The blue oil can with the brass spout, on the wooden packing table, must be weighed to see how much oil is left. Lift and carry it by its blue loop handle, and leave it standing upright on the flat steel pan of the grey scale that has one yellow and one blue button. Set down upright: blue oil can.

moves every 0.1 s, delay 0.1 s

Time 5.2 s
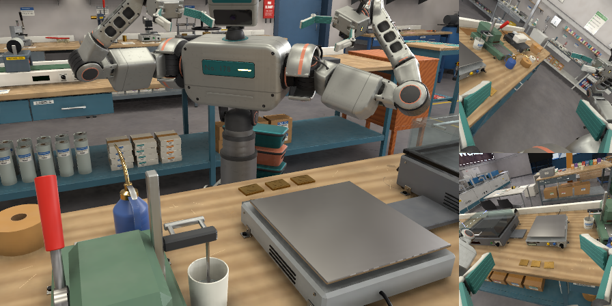C522 R473519548563534430425503434144e372555600 L569527566419526448442462572144e643573546

hold
L496499494500501499500
L491497484500502498500
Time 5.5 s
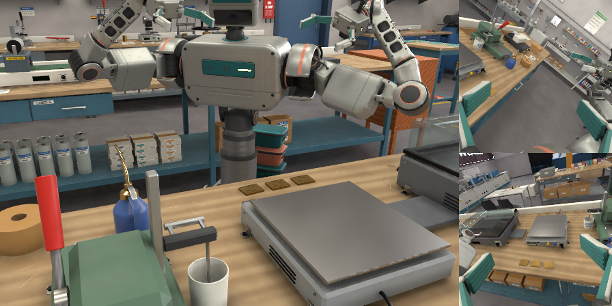C522 R473519548562534430425503434144e372555600 L569527566419526448442462572144e643573546

L482497469501504494500
L474497456501507490500
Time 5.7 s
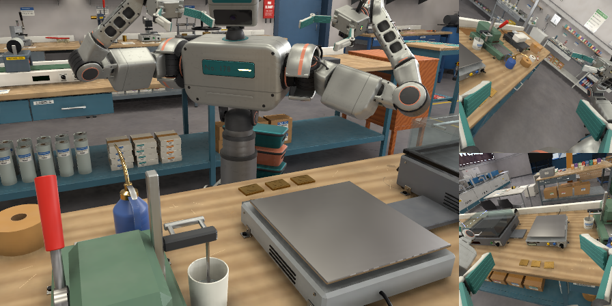C522 R473519548562534430425503434144e372555600 L567527563418527449442463573144e642573546

L468500447501509488500
L464503443500510488500
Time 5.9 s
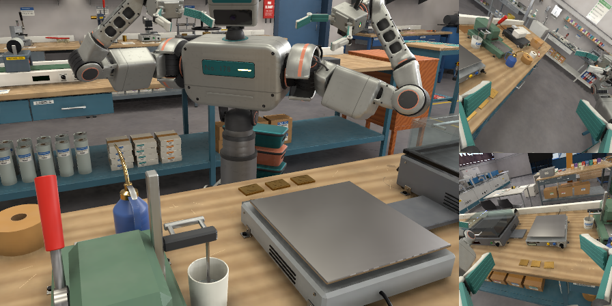C522 R473519548562534430425503434144e372555600 L563526555418533453443466575144e642574546

L463507441500509489500e501496501
L463510440499507490500e502492500
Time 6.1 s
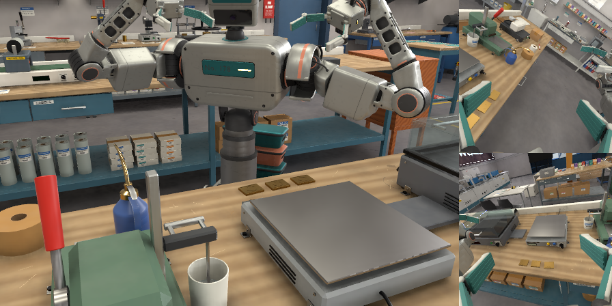C522 R473519548562534430425503434144e372555600 L556527545418540459446470579144e643575547

L463512441498506492500e500490498
L463514442497505493486e497489494
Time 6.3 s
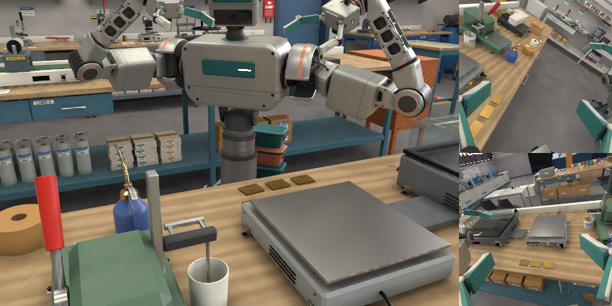C522 R473519548562534430425503434144e372555600 L550529535419545463448473581144e643573547

L462516443497504495500e488490486
L462517443496503495471e481498477
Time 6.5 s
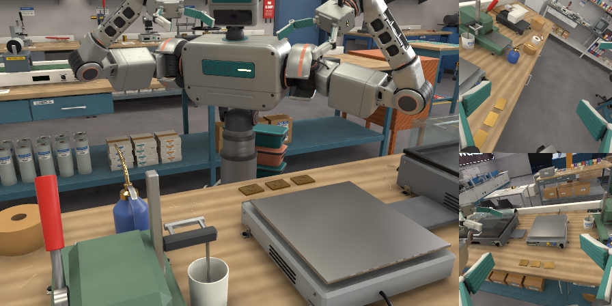C522 R473519548562534430425503434144e372555600 L542532523420549465450478584134e642569545

L461519443496503496500
L461521444496502496487
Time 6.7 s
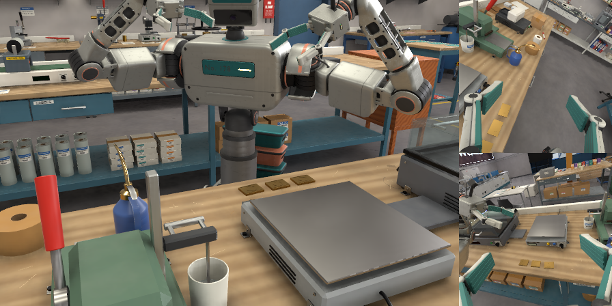C522 R473519548562534430425503434144e372555600 L537535515421550466451480585115e640569543

L462523445496502497500
L462524446496501497484
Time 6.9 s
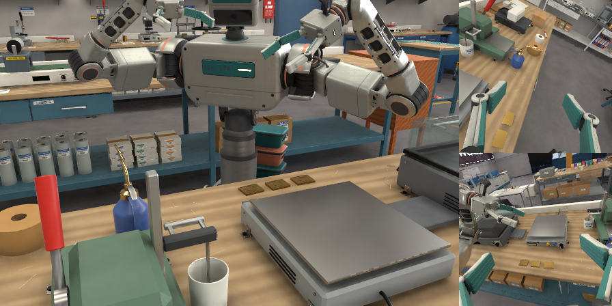C522 R473519548562534430425503434144e372555600 L530538506421552467452483586102e635570538

L462526446496501498500
L462527446496501498484
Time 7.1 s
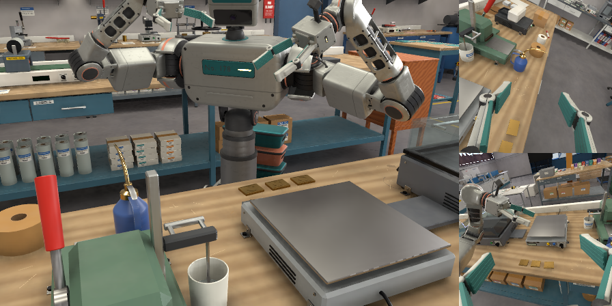C522 R473519548562534430425503434144e372555600 L524543496422553467453485587087e630572533

L462528447496501498500
L462529448496501497485
